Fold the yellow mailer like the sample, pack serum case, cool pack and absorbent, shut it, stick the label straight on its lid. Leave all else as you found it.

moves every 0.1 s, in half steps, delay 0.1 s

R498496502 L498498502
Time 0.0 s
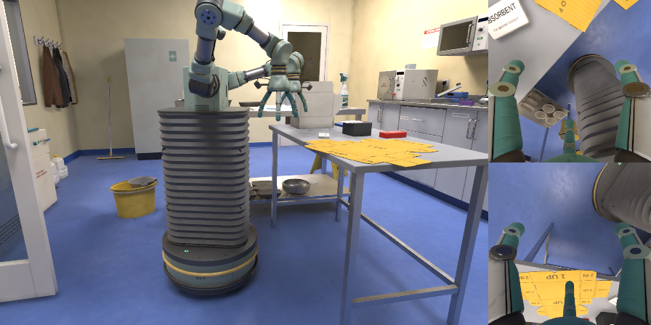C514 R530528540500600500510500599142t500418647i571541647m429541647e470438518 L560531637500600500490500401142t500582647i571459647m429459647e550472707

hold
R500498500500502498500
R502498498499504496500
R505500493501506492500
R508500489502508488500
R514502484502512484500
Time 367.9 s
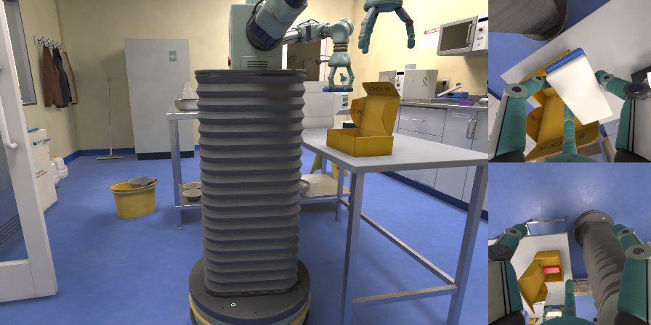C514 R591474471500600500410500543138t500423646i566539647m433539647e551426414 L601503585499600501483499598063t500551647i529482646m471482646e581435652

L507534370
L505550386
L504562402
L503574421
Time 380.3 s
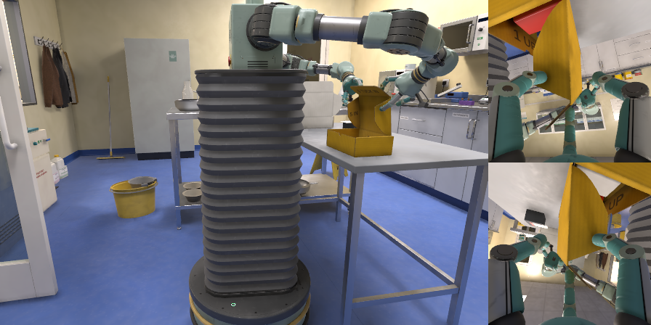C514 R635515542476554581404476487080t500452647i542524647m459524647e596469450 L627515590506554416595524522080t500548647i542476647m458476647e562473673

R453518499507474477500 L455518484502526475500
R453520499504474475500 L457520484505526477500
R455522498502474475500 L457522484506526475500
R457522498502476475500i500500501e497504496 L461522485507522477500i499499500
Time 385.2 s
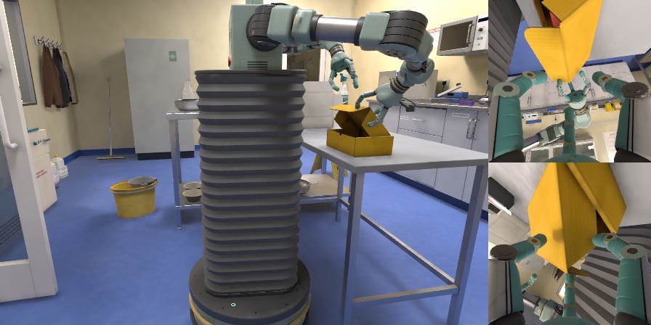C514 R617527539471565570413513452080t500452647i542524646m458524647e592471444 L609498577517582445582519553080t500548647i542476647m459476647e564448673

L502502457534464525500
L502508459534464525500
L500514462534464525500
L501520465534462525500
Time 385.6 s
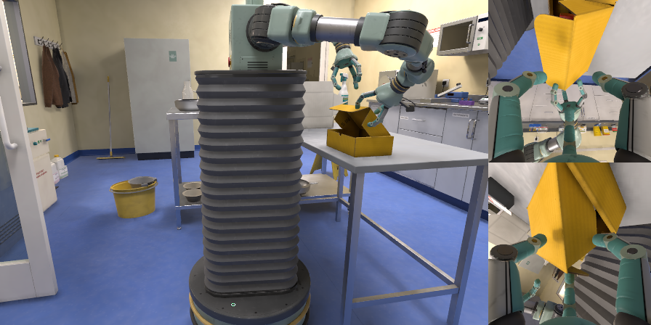C514 R617527539471565570413513452080t500452647i542524646m458524647e592471444 L610499572514592463568518571080t500548647i542476647m459476647e575439660

L502526469534464523500
L500534474534464523500
L500538476534464523500
L501542478534464523500
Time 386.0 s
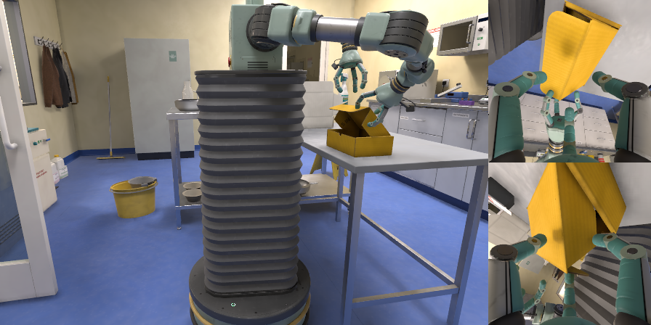C514 R617527539471565570413513452080t500452647i542524646m458524647e592471444 L610504567507598482551512585080t500548647i542476647m459476647e584434646

L501540480532466524500
L500530484523474517500
hold
hold
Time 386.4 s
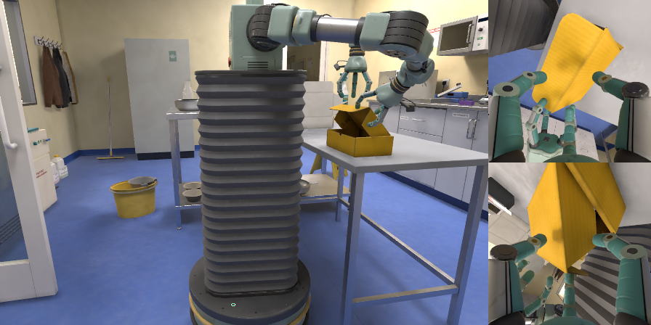C514 R618527539471565570413513452080t500452647i542524646m458524647e592471444 L610510565497600498535503594080t500548647i542476647m459476647e591433632

hold
Rm503500499
hold
hold
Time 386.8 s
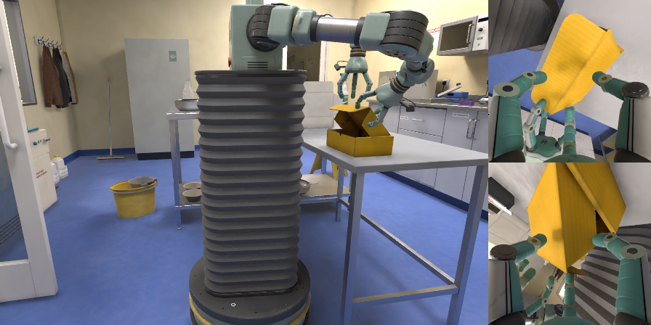C514 R617527539471565570413513452080t500452647i542524646m459524646e592471444 L610511564496600499533502594080t500548647i542476647m459476647e591433630

hold
L498498502
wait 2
Rm503500501 L494520503
L494540501
Rm503501501 L492560501502500498500
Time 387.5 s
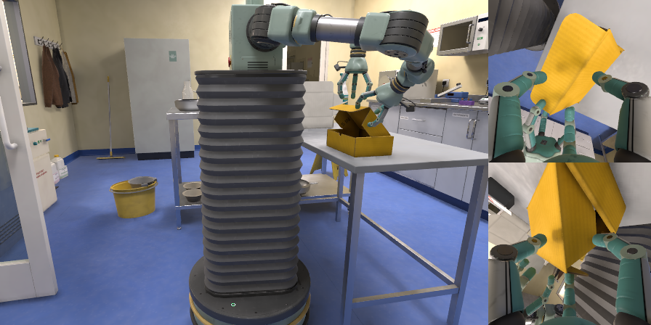C514 R617527539471565570413513452080t500452647i542524646m458524646e592471444 L610512565496600499533502594080t500548647i542476647m459476647e591434630

L492564499501500494500
L490554501504500483500
R498498500502500502500 L490538499504500473500
R501498490513496504500 L490522499504500475500
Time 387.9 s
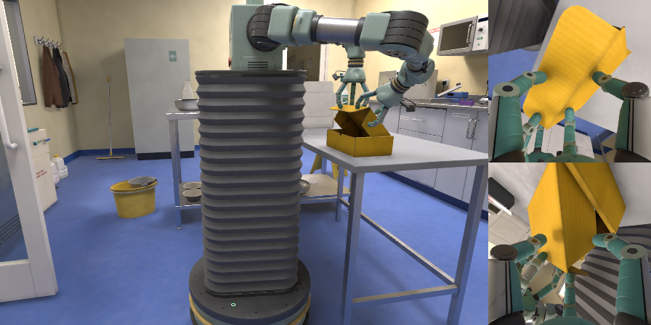C514 R618527539471565570413513452080t500452647i542524646m459525647e592471444 L610521564501600500533499594080t500548647i542476647m458476647e593439629

R503494477526490510500m500499500
R507494465537486515500m498499500 L496502501501500492500
R510492460543484518500 Lm501500500e501496494
R512492458545484518500
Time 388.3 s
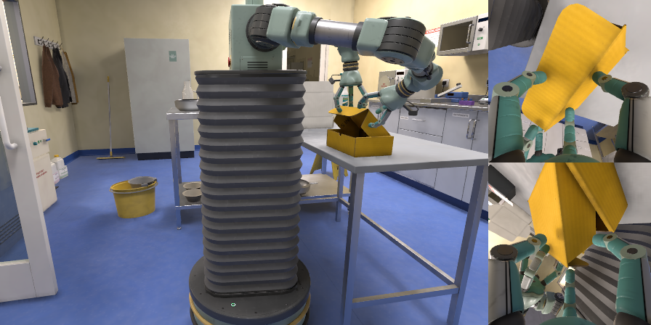C514 R618527535464554576415514449079t500452647i542524646m460524647e590475443 L609523564510600502533495594080t500548647i542476646m458476647e593440628

R512490456545484518500i500500501
R516490441541486516500
R521490424530492514500
R530490401509502507500
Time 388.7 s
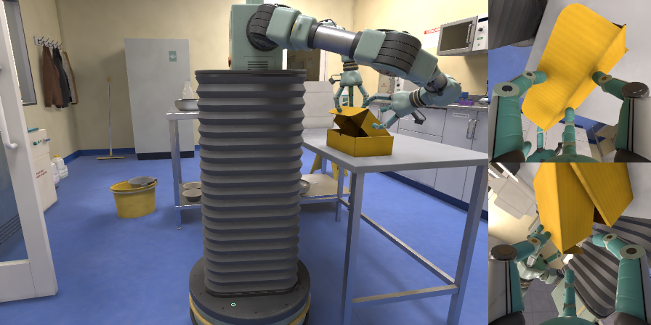C514 R620525528453532582418518446080t500452647i542524647m459524647e589482445 L609523564510599502533495594080t500548647i542476646m458476647e593439628

R538490387490510501500 Li498500500
R549492408471518496500
R559492445463522493500
R570492508458524492500
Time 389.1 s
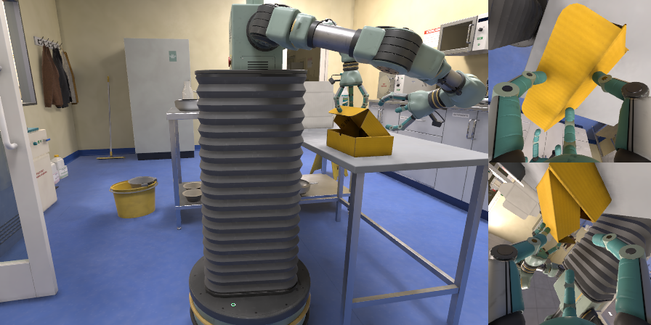C514 R627524512457535583415515450080t500452647i542524647m459524647e588481443 L609523564510599502533495594080t500548647i542476646m458476647e593439628

R575492560456524492500
R579492598458524492500
R580494616458526492500e557462587
R573498625460524492500e557462599 L498500502i499501501
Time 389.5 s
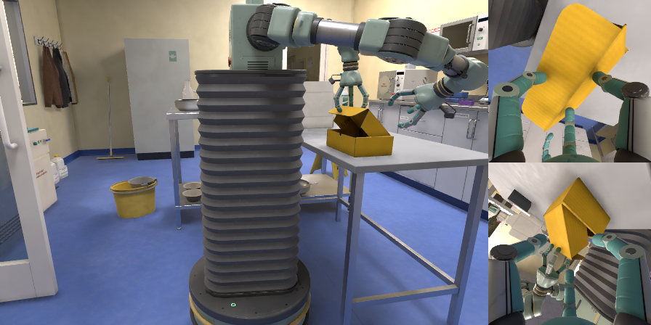C514 R639524519469554578409508458080t500452647i542524647m459524647e592475447 L609523564510599502533495594080t500548647i541475646m458476647e593439628

R564504630463524493500
R546512633467520495500
R532520633471518494500
R519526633477516495500 Li499502500
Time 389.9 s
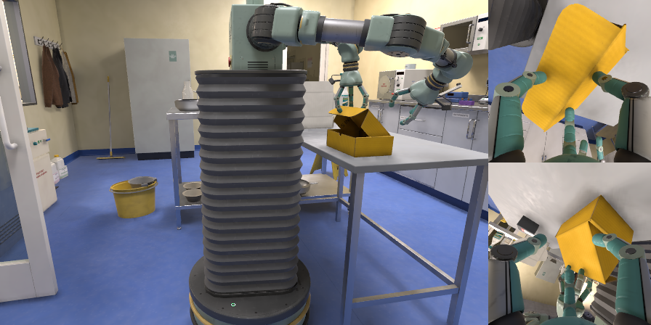C514 R649526538479569569405503468080t500452647i542524647m459524647e601469461 L609523564510600502533495594080t500548647i542475647m458476647e593439628

R513530631479514495500
R507532632481512495500
R505534629481512495500 Li499502499
R497542618483510496500
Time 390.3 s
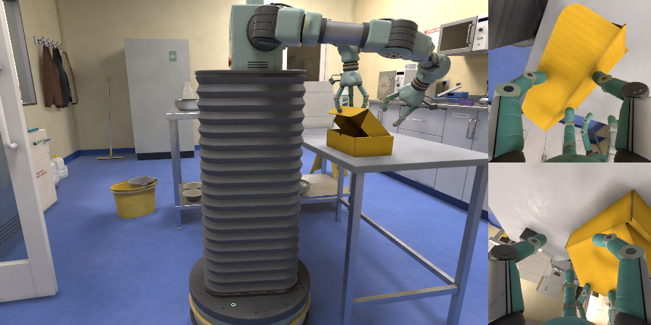C514 R652531558485577562403502474080t500452647i542524647m459524647e605469478 L609523564510600502533495594080t500548647i542475647m458476647e593439628

R489548601488508498500
R477558576492506497500
R469560553 L498500500502500498500
R464550530 L496508501504500485500
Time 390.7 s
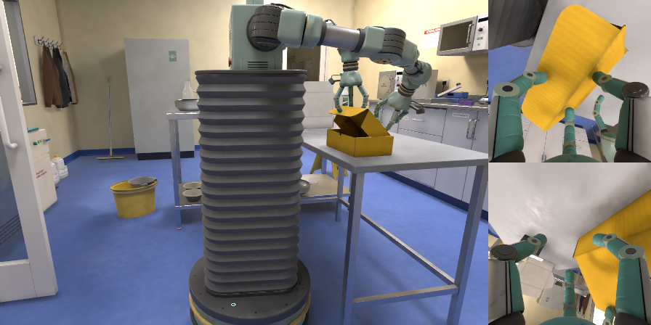C514 R651539573489582557402502478080t500452647i542524647m459524647e606471494 L609523565510599502533495594080t500548647i541476646m458476647e593439628

R461536512 L496518499506500471500
R468516503 L500532498507500465500
L506540499507500465500
L512546500504500475500
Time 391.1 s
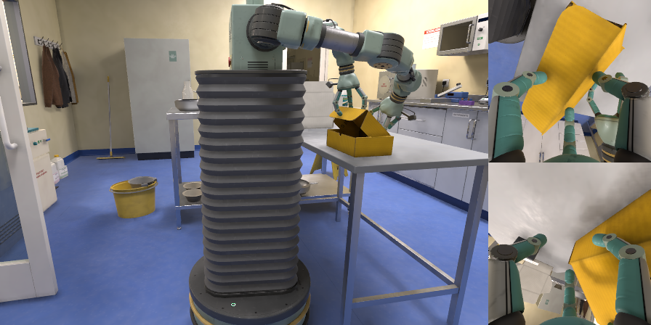C514 R646545576490582557402502479080t500452647i542524647m459524647e606475494 L609526565522597504532488594080t500548647i542476646m459476647e594439626

L513546504
L510534503501500492500
Li498501501
Ri500501499 L502508502
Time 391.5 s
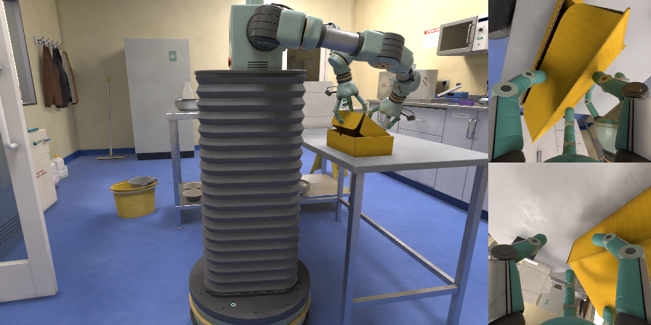C514 R646545576490582556402502479080t500452647i542523647m459524647e605475494 L611533565530595506531484594081t500548647i543476646m459476647e595443623

R496498499 Li496501501
hold
Ri500502500 Li495502500
Li495502500
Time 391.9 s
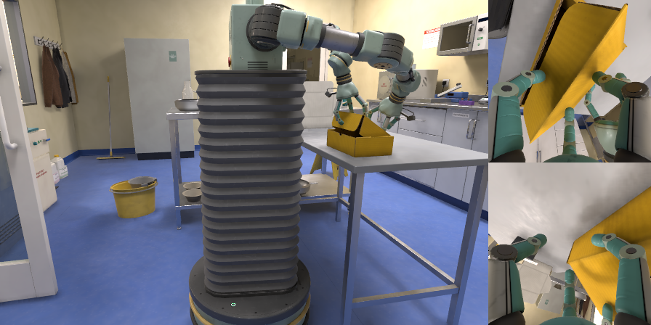C514 R646545576490582557402503478079t500452647i541523646m459524647e605475494 L612533565531595506531484594081t500548647i544475647m459476647e596444623

Ri501503500 Li494503500
L506504501500502500500
Ri501503500 L510512503i494503500
L508520503501502496500
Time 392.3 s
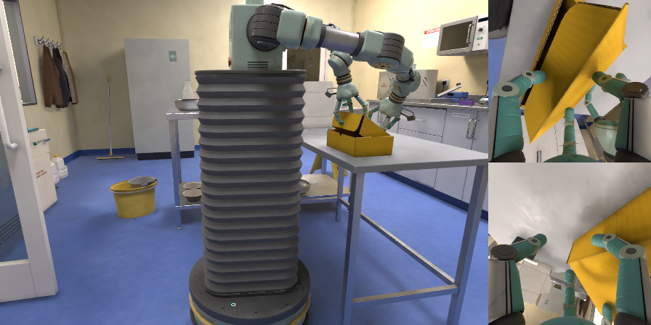C514 R646546576490582556402502478079t500452647i541523646m459524647e605475494 L612534565531595506531484594081t500548647i543476647m459476647e596444623

Ri502504500 L500524502503502492500i494502500
L492526499502500488500i494503500
L486524498502500486500
L486518498
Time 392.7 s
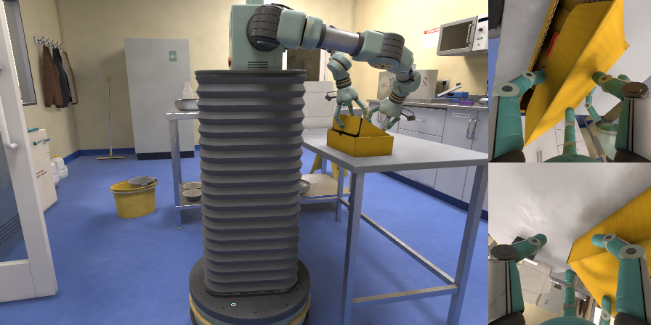C514 R646546576490582556402502478079t500452647i541523646m459524647e605475494 L612537565534594506531483593081t500548647i542475647m458477646e596446622

hold
hold
hold
Ri502504501 Lm503498500
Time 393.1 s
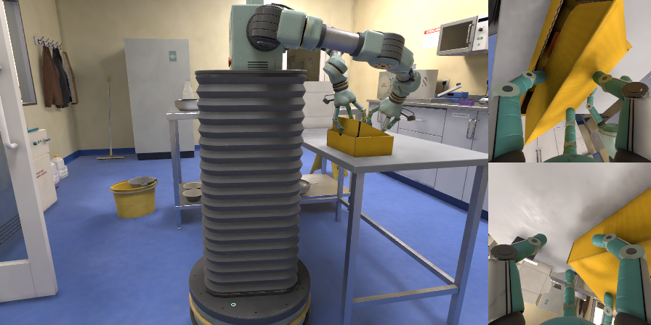C514 R646546576490582556402502478079t500452647i541524646m459524647e605475494 L611539565538592506530481593081t500548647i542475647m457477646e597448621

Li493504500
L496500501500500502500
R498498498500502500500i502504500 L494504499500500512500i493504499
R500498498500504500500 L490508499498500527500m504497500
Ri502503499 L486512498495500537500t500499500
R500498498 L484516498492500544500i493504499
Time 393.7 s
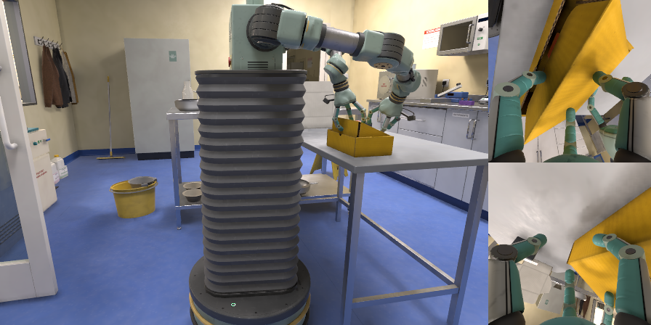C514 R646546576490582556402502479080t500452647i542525647m459524647e605475494 L611539565534594506531482593081t500548647i542476647m456477646e597448621

Ri501502499 L483520496490500544500m506496501
R499494496 L487524496490500544500m507497501
R510480486i500501500 L489530496492502540500m508497500
R520462473 L492532497495502533500i496503499
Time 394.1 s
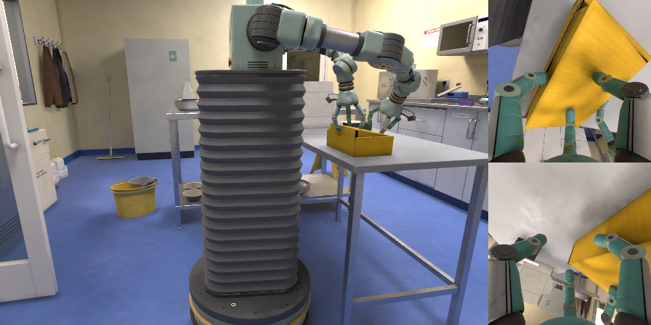C514 R646546576490582557402502480081t500452647i543526646m459524647e605475493 L608542565514599502533493594079t500548647i539477647m456476647e596453626

R523448450i500499500 L494526499497502523500i498502500
R516440429i499498500 L496510499i503499500m503500500
R508438414 L496482499i505497501
R502438407i499498500 L494458499501500504500m501501501
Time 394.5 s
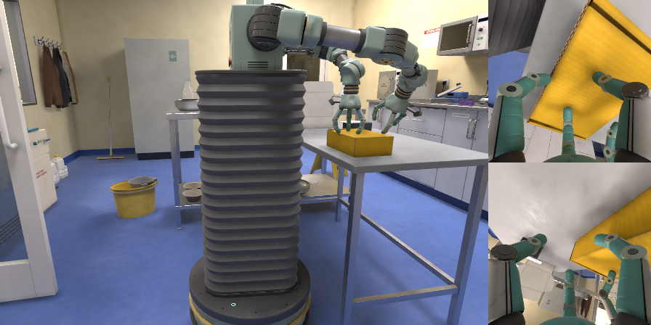C514 R650540570491582557402502480081t500452647i543526646m459524647e606471489 L608546564500600500534500594074t500548647i536479646m462474646e595457627

R500438405 L496434499m500501501
R501442409 L498422500i502499500m497502500
R498456434 L498438500m496501500
hold
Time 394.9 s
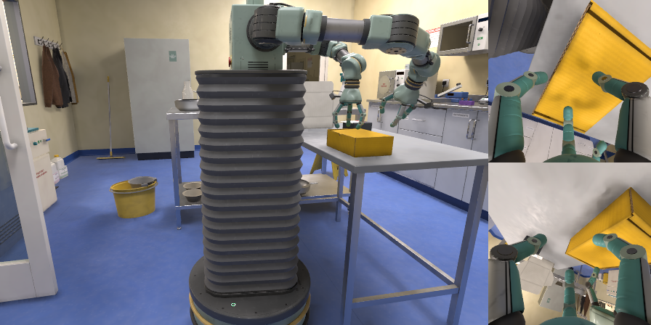C514 R651531556491582557402503480080t500452647i542524646m459524647e605465476 L607539564498600500534501594077t500548647i541477647m462475647e595452628

Lm498500500
hold
hold
hold
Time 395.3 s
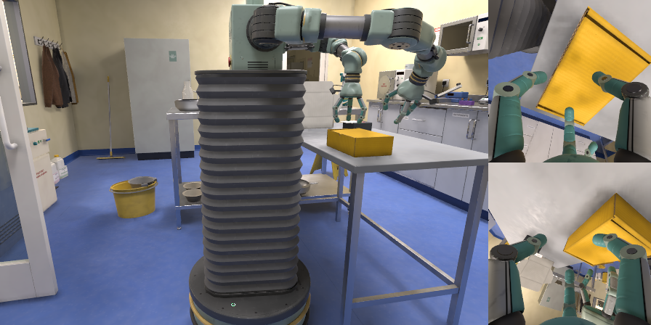C514 R651528551490582557402502480080t500452647i542524646m459524647e604463472 L607535564498600500534501594079t500548647i541476647m459476647e595449628

hold
hold
R496496499
hold
R496496501
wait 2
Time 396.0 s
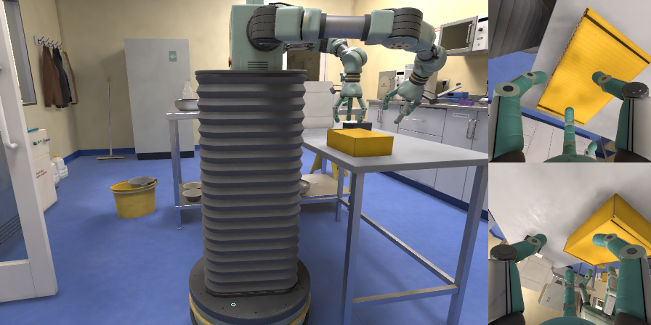C514 R651528551490582557402502480080t500452647i542524646m459524647e604463472 L607535564498600500534501594079t500548647i541476647m459476647e595449628

hold
R496496501 L498496500
Re503502510 Le500500498
hold
Re503508508 Le498506500
Re503514506 L496496501e498510500
Re503518504 Le496514503
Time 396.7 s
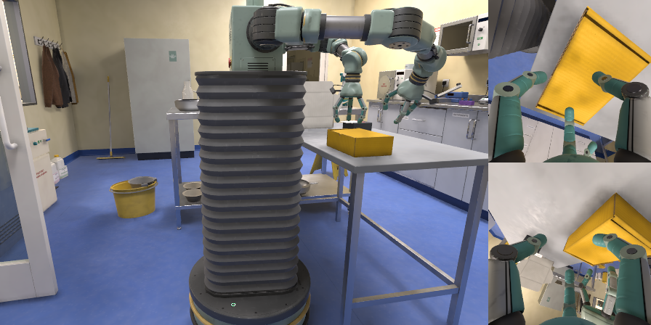C514 R651528551490582557402502480080t500452647i542524646m459524647e605463472 L608535564498600500534501594079t500548647i541476647m459476647e595449628

Re501520504 Le495514505
Re501520504 Le494516503
R496494501e501522504 Le494518503
Re501524504 Le492518503
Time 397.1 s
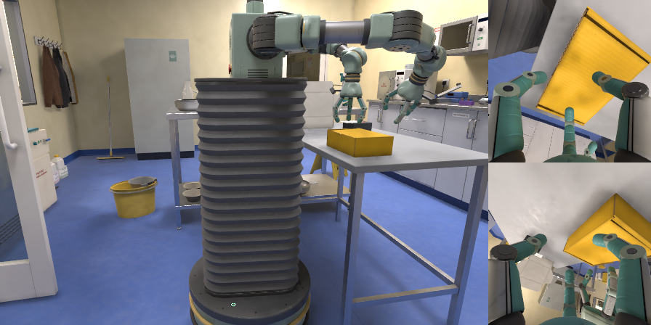C514 R651528551491582557402502480080t500452647i542524646m459524647e604465471 L607535564498600500534501594079t500548647i541476647m459476647e594451629

Re501526506 Le492520503
Re501528506 Le490522503
Re501530506 Le490524503
Re499528506 Le490524501
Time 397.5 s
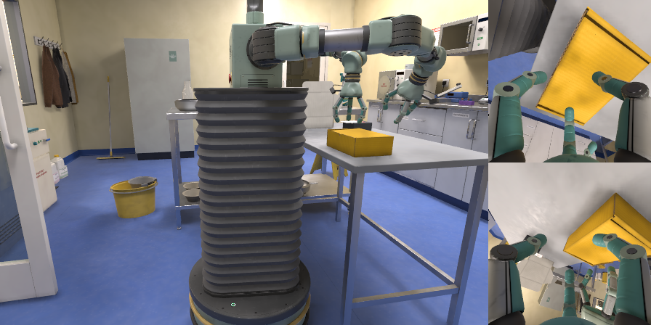C514 R650528551490582557402502480080t500452647i542524646m459524647e604468470 L607535564498600500534501594079t500548647i541476647m459476647e593453629

Re499530508 Le490524501
Re499528508 Le490524501
Re499528510 Le490524501
Re499528510 Le490524499
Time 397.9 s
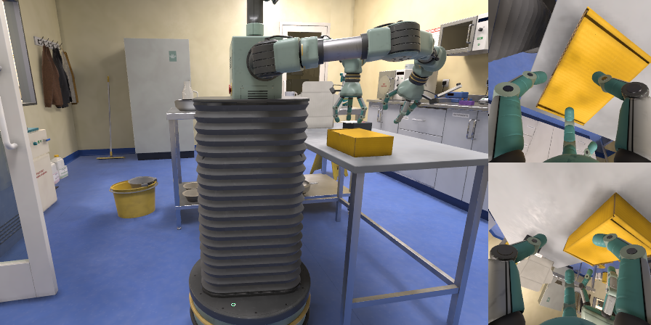C514 R650528551490582557402502480080t500452647i542524646m459524647e604472470 L607535564498600500534501594079t500548647i541476647m459476647e591457630

Re500528512 Le488524500
Re498530512 Le488526500
Re498532512 Le488526500
Re498530512 Le488526500
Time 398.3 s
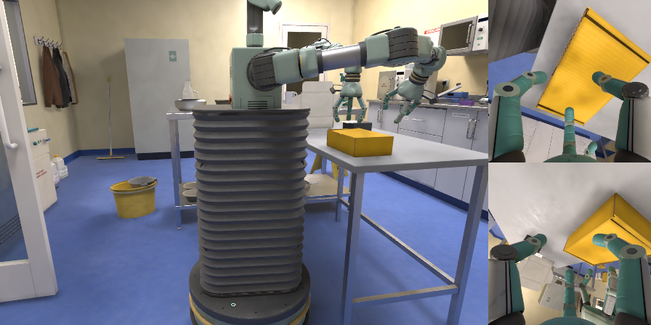C514 R651528551490582557402502480080t500452647i542524646m459524647e603476470 L607535564498600500534501594079t500548647i541476647m459476647e589460630

R496498501e498530514 L498498500e488526498
Re498526514 Le490524497
Re500524514 Le492522497
Re500520512 L498498500e493518497
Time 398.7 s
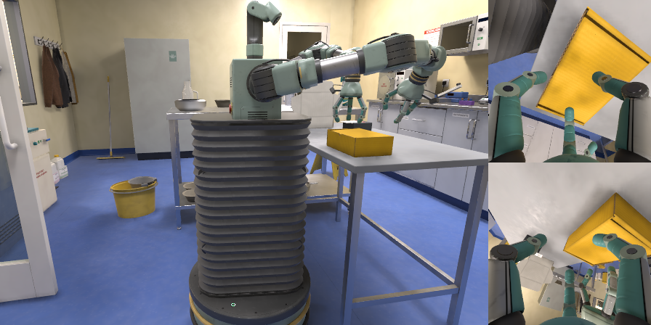C514 R650528551490582557402502480080t500452647i542524646m459524647e602480471 L607535564498600500534501594079t500548647i541476647m459476647e587463630

Le495514497
R496500501
Re501512510 Le498510498
L498500500
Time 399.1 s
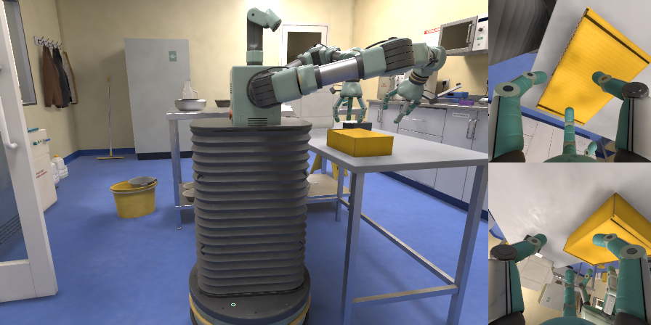C514 R650528551490582557402502480080t500452647i542524646m459524647e602482472 L607535564498600500534501594079t500548647i541476647m459476647e585465630

hold
hold
hold
hold
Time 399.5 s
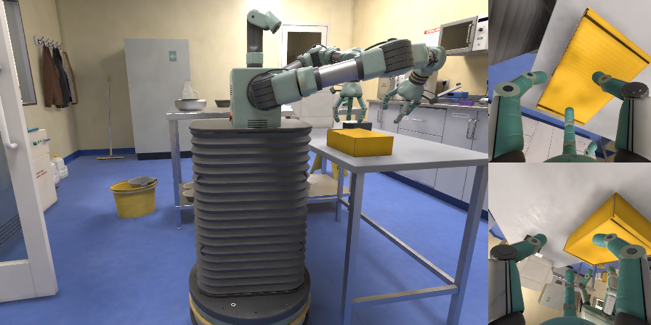C514 R650528551490582557402502480080t500452647i542524646m459524647e602482472 L607535564498600500534501594079t500548647i541476647m459476647e585466630

R505496479486504498500t500508500i493496500m507496499
R512492460473510498500t500512500i489494500m510494499
R520486441461516496500t500512500m510494500
R523484434457518494500t500512500i490494500m510494500
R522484432455518495500t500502500i499499500m501499500
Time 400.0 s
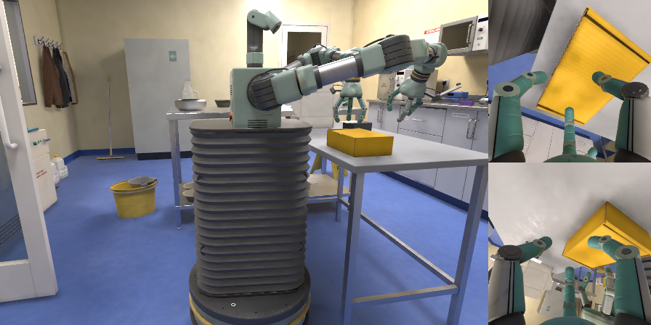C514 R652527546493587549401501483061t500462647i534519647m467519646e601478473 L607535564498600500534501594079t500548647i541476647m459476647e585466630

R522484432453518495500t500508498i490494497m510494497
R522484432453518495500t500504500i497499500m503498500
R524484432452518493500t500505500i496498500m504498500
R524484432452518493500t500500501
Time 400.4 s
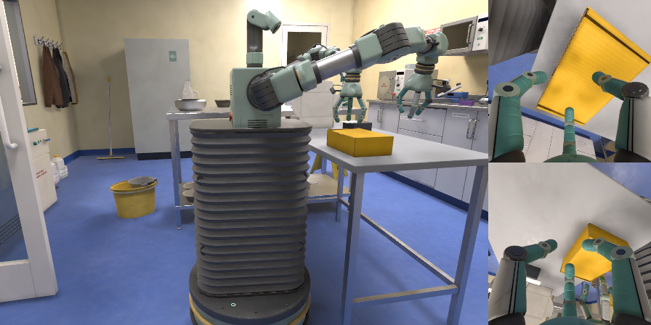C514 R656526535499596527400501493043t500471646i526515645m475514645e599471478 L607535564498600500534501594079t500548647i541476647m459476647e585466630

R523484434455518495500t500510496i486492495m514492495
R515486451467514495500t500501500i499499500m501500500
Rt500505499i495497499m505497499
Rt500495502i505503503m494503503
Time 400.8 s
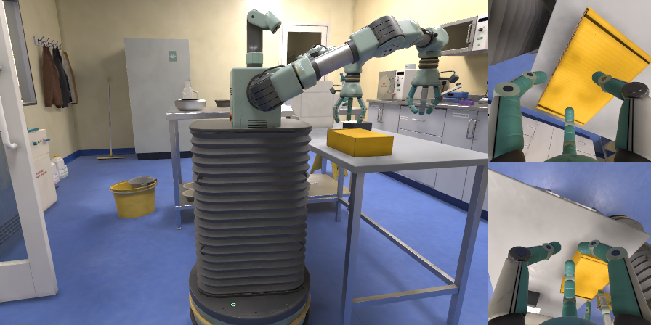C514 R660524525503600504400503501028t500477645i519511644m482511644e598466485 L607535564498600500534501594079t500548647i541476647m459476647e585466630

Rm496502502
hold
hold
hold
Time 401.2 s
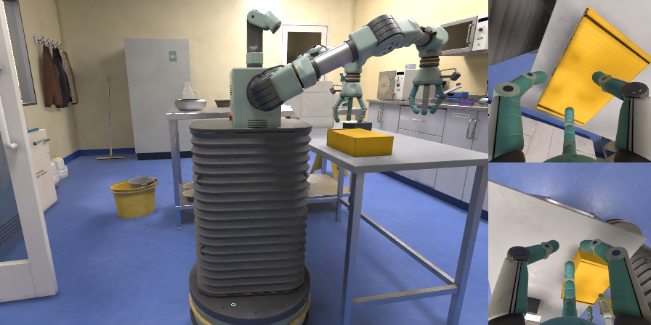C514 R661523523504600500400504503039t500472646i524514647m476514647e598465486 L607535564498600500534501594079t500548647i541476647m459476647e585466630

hold
R496500501
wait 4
B496499503
B485496512
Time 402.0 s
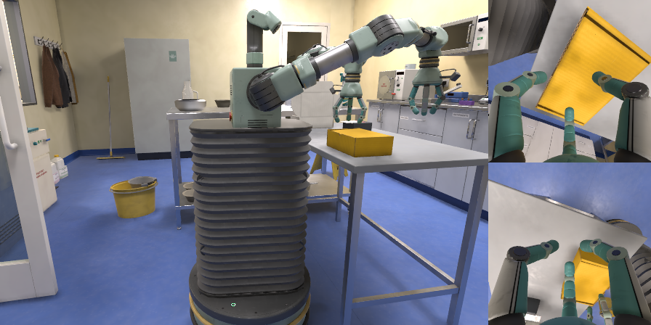C514 R661523523504600500400504503039t500472646i524514647m476514647e598465485 L607535564498600500534501594079t500548647i541476647m459476647e585466630

B470491525
B455486538
B446483545
B443482547
